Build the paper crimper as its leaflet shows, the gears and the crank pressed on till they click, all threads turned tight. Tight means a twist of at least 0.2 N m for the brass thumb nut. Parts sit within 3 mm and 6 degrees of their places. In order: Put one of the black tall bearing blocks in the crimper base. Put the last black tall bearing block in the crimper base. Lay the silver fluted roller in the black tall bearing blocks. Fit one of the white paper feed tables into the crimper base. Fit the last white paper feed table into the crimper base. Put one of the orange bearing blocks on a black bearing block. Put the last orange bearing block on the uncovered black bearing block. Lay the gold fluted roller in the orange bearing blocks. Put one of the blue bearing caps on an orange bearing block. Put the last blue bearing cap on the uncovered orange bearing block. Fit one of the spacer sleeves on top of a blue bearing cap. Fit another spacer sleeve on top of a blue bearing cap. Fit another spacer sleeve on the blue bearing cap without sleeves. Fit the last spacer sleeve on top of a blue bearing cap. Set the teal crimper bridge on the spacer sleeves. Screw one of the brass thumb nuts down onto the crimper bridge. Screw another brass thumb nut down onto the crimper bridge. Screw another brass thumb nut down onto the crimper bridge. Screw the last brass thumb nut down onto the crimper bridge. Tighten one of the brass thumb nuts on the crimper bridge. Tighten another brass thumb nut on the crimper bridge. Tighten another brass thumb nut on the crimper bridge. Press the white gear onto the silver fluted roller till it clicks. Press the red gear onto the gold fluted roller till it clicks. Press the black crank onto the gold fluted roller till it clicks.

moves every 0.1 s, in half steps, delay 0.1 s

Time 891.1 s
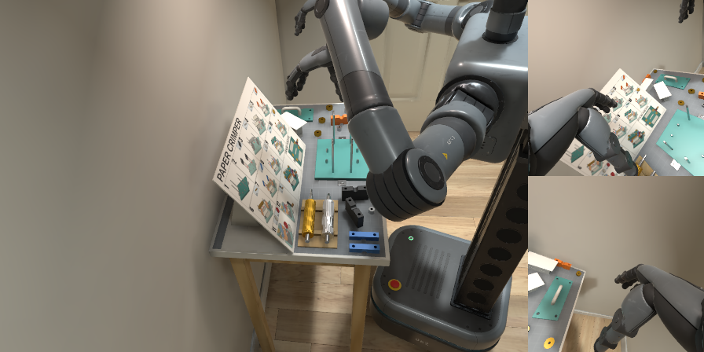C544 R521636556501600500413500549096t517487622i529606624m506607625r482607621e612641569 L514623444499600500587501451096t517513622i529394623m506393625r482393621e537606348

hold
Rm500498500
Rm500481499r501490501
Rm500456486r504458495
Ri500499500m500444464r505436468
Rm500456457r504447448
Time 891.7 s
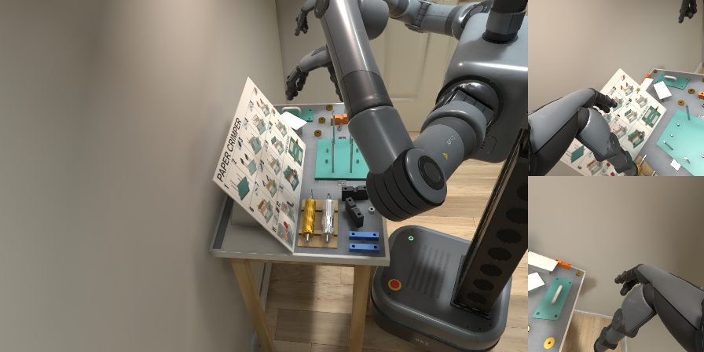C544 R521636556501600500413500549081t517487622i529606624m506564611r486566616e612641569 L514623444499600500587500451096t517513622i529394623m506393625r482393621e537606348

Rm500480467r501474453
Rr500496474
Rm500498493r500500492
Rm500499496r500500497
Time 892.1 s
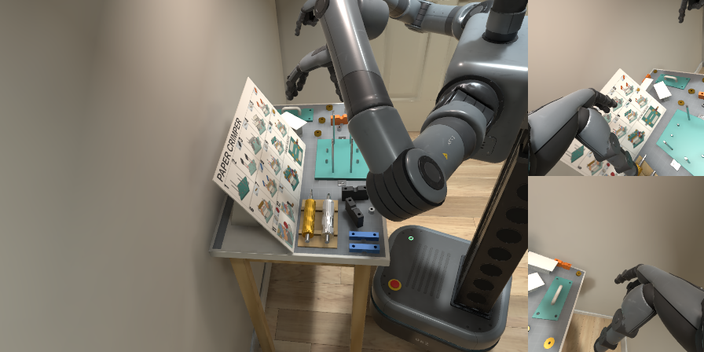C544 R521636556500600500413500549071t517487622i529605624m506544578r487540568e612641569 L514623444499600500587500451096t517513622i529394623m506393625r482393621e537606348

Rm500500497 B496500502
B485500509
B471500518
B457499527
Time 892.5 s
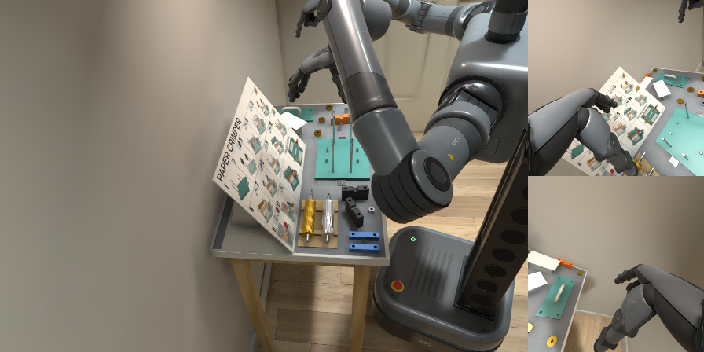C544 R522637553501600499412501548071t517487622i529605624m506544575r487540567e613641568 L516623442500600499588500452096t517513622i529394623m506393625r482393621e540606347

R509492491 B447498534
L507496493 B441498537
B440498535
B443498532
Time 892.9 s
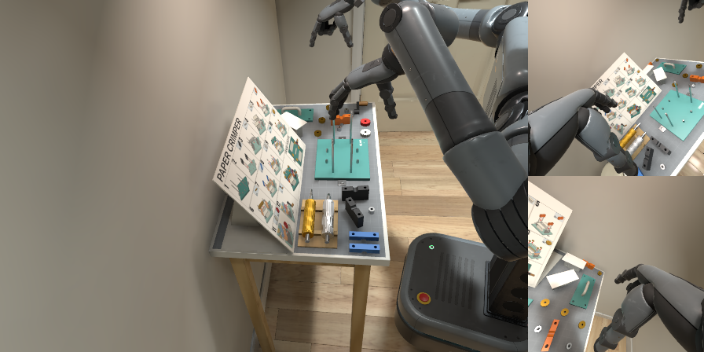C544 R533636531501600500408500539071t517487622i529605624m506544575r487540567e620641557 L539623419499600500592501462096t517513622i529394623m506393625r482393621e568606329

B449498530
B458499524
L496502502 B471499515
B486500507
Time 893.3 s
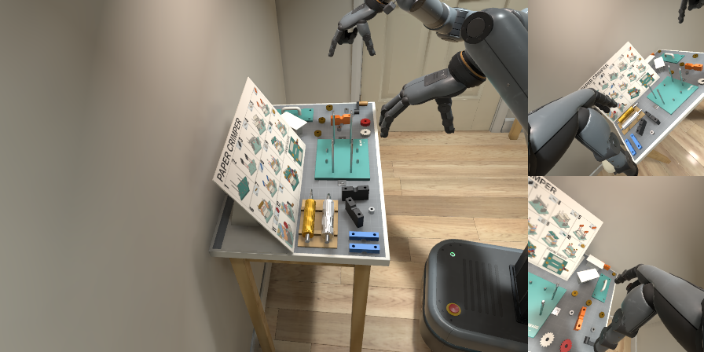C544 R546635512500600500405500531071t517487622i529605624m506544575r487540567e631641545 L562622401499600500595501470096t517513622i529394623m506393625r482393621e603607313

R493506507
hold
hold
hold
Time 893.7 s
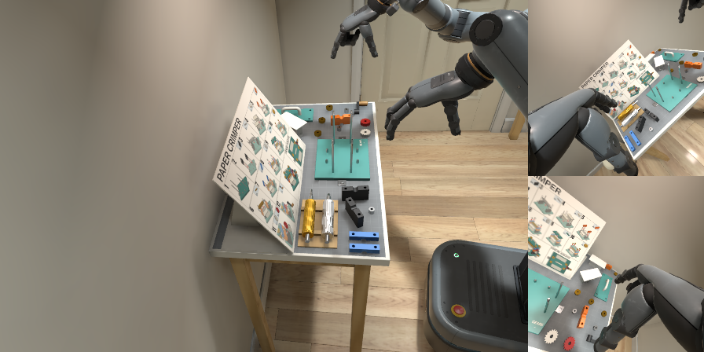C544 R545636513501600500405501530071t517487622i529605624m506544575r487540567e632641545 L561623402500600499595500470096t517513622i529394623m506393625r482393621e604607313

hold
hold
hold
hold
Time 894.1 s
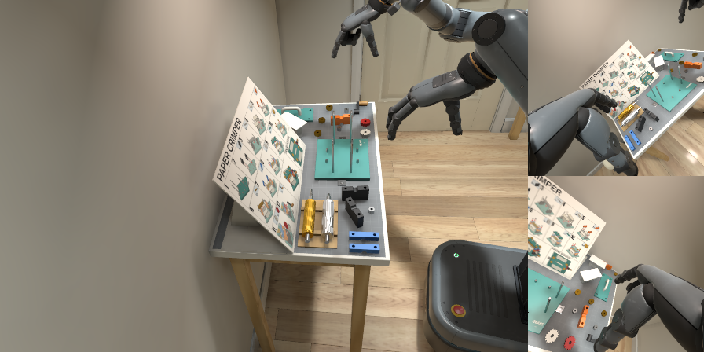C544 R546636513500600500405500530071t517487622i529605624m506544575r487540567e632641545 L562623402499600499595501470096t517513622i529394623m506393625r482393621e604606313

hold
R499508472498498500500t500501500i500497501e500488504
R496520442494498501500t500506502i499490502e494488501
R491526420492498503500t500512502
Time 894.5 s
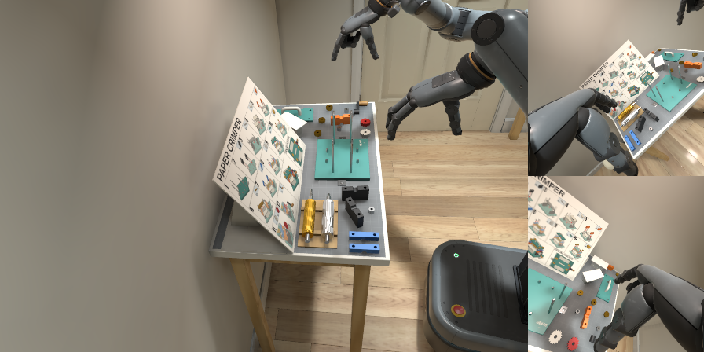C544 R546637509500600499404501530070t517487622i529604624m506544575r487540567e631640545 L562623402499600499595500470096t517513622i529394623m506393625r482393621e604606313

R488530409490496503500t500507502
R487530403490494503500t500504500i500496500
R487530403490496501500t500503499
R485530403488496501500
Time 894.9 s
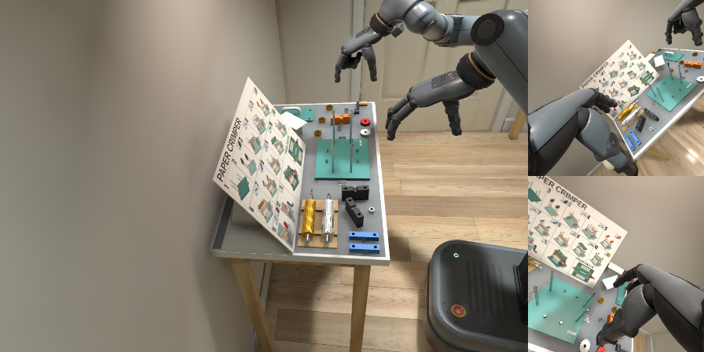C544 R543645486499600491404501527055t517497624i528593625m506544575r487540567e623644538 L562623402499600499595500470096t517513622i529394623m506393625r482393621e604606313

R485532405488496503500t500503500i500497500
R485534405490496503500t500516501i499483500m500500497r500500498
R485536405490496501500t499500500i500501500m500500499r500500499
R486538407488496501500t500498500r500500501
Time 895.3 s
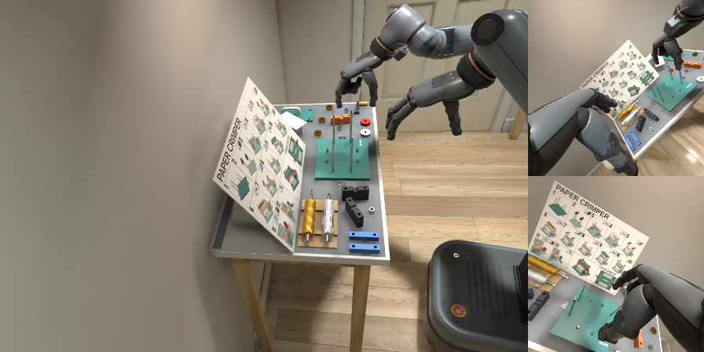C544 R539651468498599485403502524042t517506624i527584626m506544574r487540566e617647532 L562623402499600499595500470096t517513622i529394623m506393625r482393621e604606313

R486542409488496503500t500492499i501510499m500500502r500500501
R486546411488496503500m500500501e479520460
R486552415490496503500
R487560421490496501500e491536455
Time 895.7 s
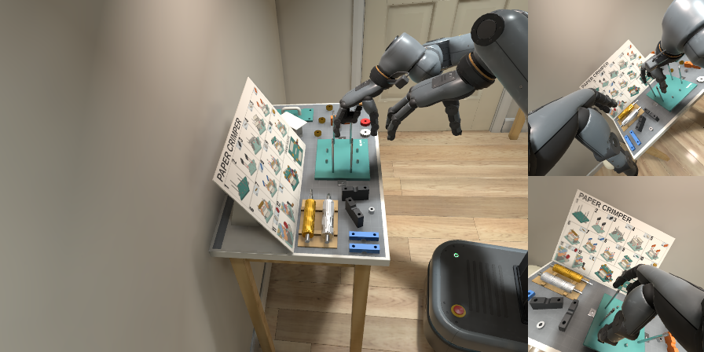C544 R536662445497597476402502521052t517500623i528593625m506544575r487540567e610653520 L562623402499600499595500470096t517513622i529394623m506393625r482393621e604606313

R490570427488496501500e501546456
R491578439488496503500
R495582452490496503500
R499572472492496501500
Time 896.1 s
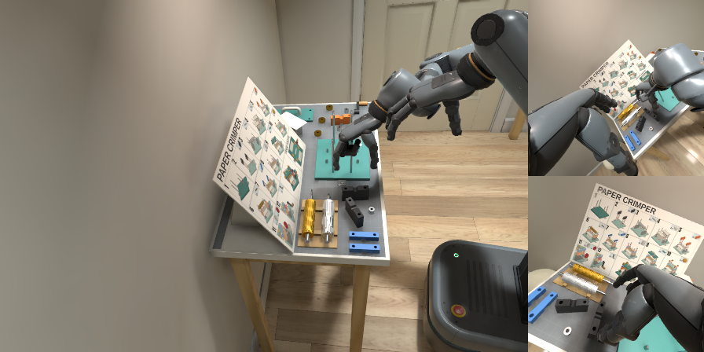C544 R534676432497595470402503518052t517500623i528593625m506544575r487540567e610660513 L562623401499600499595500470096t517513622i529394623m506393625r482393621e604606313

R500556486492498501500
R500530496
R500510500
hold
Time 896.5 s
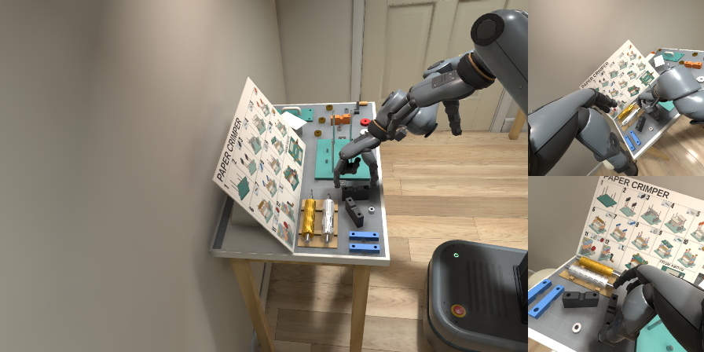C544 R534686429497594466401503517052t517500623i528593625m506544575r487540567e614665511 L562623402499600499595500470096t517513622i529394623m506393625r482393621e604606313

hold
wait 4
R498514502
R498530504502500500500
R498536504
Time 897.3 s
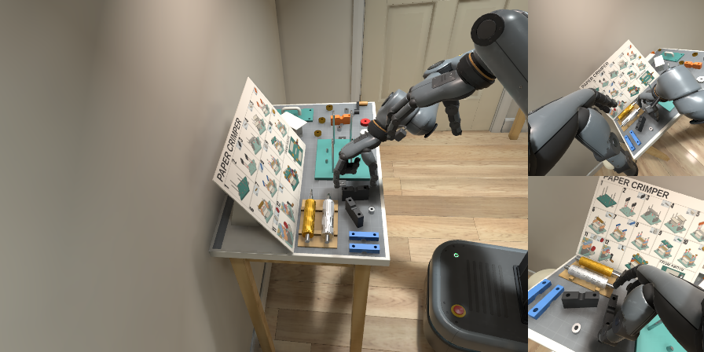C544 R534688430497594466401503516052t517500623i528593625m506544575r487540567e615666511 L562623402499600499595500470096t517513622i529394623m506393625r482393621e604606313

R500528502
R502516500
hold
hold
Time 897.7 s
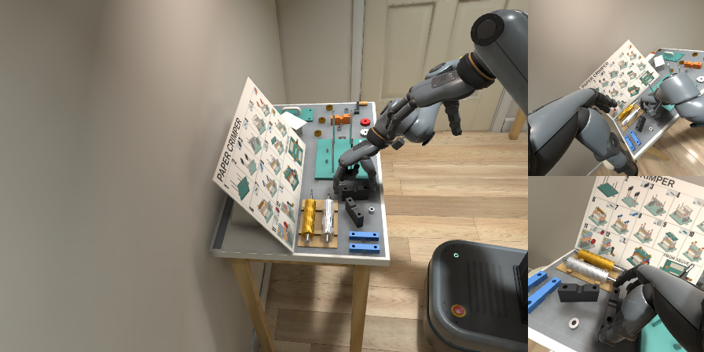C544 R534693430497594467401503517052t517499623i528593625m506544575r487540567e616668511 L562623402499600499595500470096t517513622i529394623m506393625r482393621e604606313

hold
Rt500506500i499494500
hold
Ri499494500
Rt500501500i500499500
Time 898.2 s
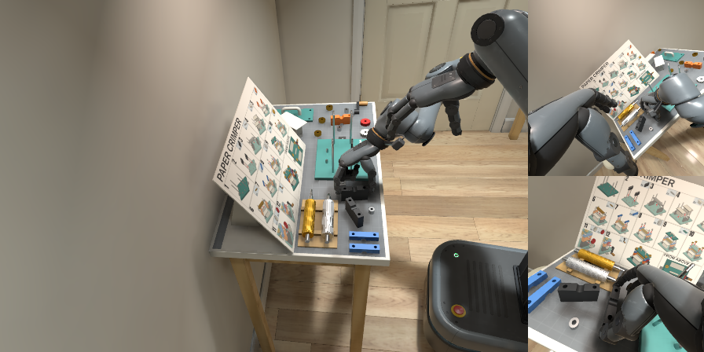C544 R534693430497594467401503517046t517503623i527589625m506544575r487540567e616668511 L562623402499600499595500470096t517513622i529394623m506393625r482393621e604606313

Rt500505500i499494500m500500499r500500499
Rt500511500i499489500m500500497r500500497
R500500500t501515500i499485500
Rm500500497r500500497
R498486500t502515500i499486499m500500497r500500497
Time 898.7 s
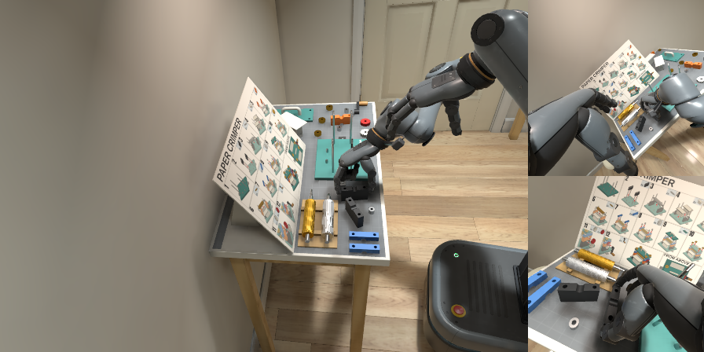C544 R534693430497594467401503517044t516504623i527587625m506544572r487540564e616668511 L562623402499600499595500470096t517513622i529394623m506393625r482393621e604606313

R498460500m500500497r500500497e486482504
R494432501500502500500m500500497r500500497e476470503
R489410505500504500500m500500497r500500497
R483398512500506500500
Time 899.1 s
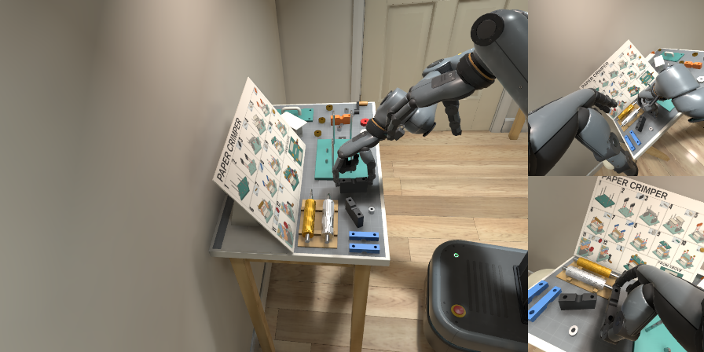C544 R532683430497594466402503518044t516504623i527587625m506544569r487540561e613664512 L562623402499600499595500470096t517513622i529394623m506393625r482393621e604606313

R482394520500506500500m500500497r500501497
R486398536500506500500
R488406552500506500500
R492428569500506500500t503515500m500501498r500501499e497466530
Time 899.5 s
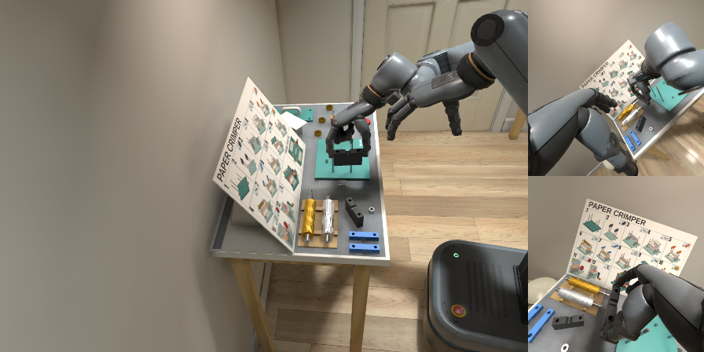C544 R529661436495594466403503522044t516504623i527587625m506544566r487541557e607656511 L562623401499600499595500470096t517513622i529394623m506393625r482393621e604606313

R497458585500506500500e515480547
R501488578e525498543
R502516554500502500500
R501524528
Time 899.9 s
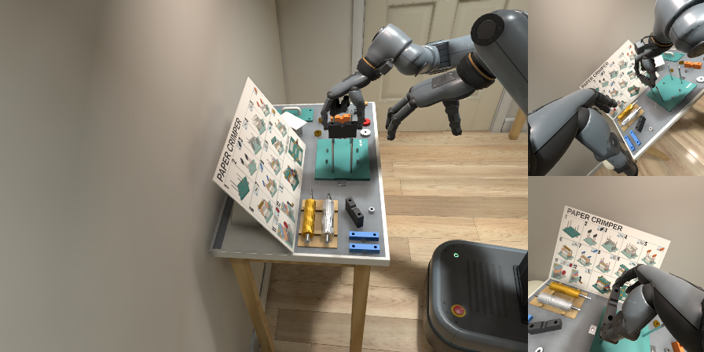C544 R528654453494594466403503526045t516504623i527587625m506545564r487542557e611653521 L562623402499600499595500470096t517513622i529394623m506393625r482393621e604607313

hold
hold
R500500500
hold
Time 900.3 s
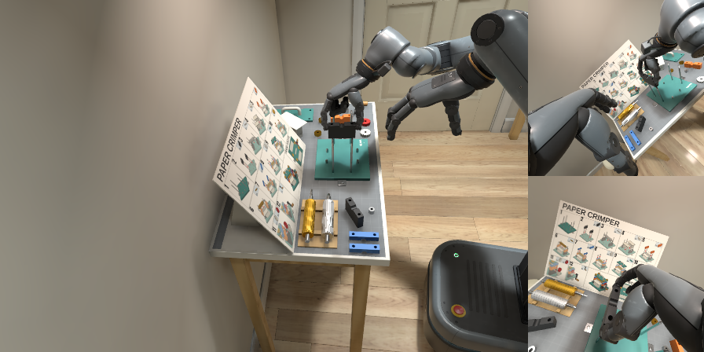C544 R528656455494594467403503526045t516504623i527587625m506545564r487542557e612654521 L562623402499600499595500470096t517513622i529394623m506393625r482393621e604606313

hold
R502504500502502500500
R504508498504504500500
R502508498
R500508500
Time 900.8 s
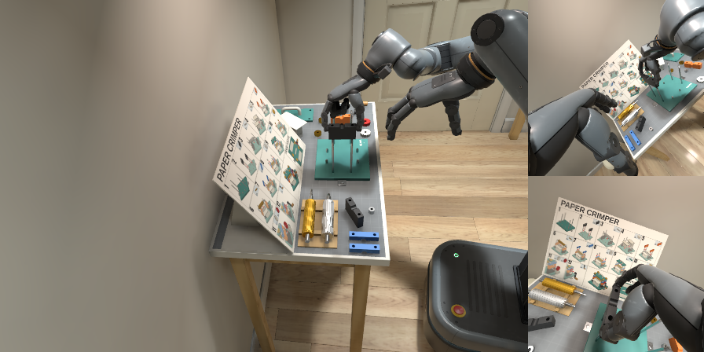C544 R529658454494595468404503527045t516504623i527587625m506545564r487542557e612654521 L562623402499600499595500470096t517513622i529394623m506393625r482393621e604606313

R500510502
R500508500
R502504500
hold
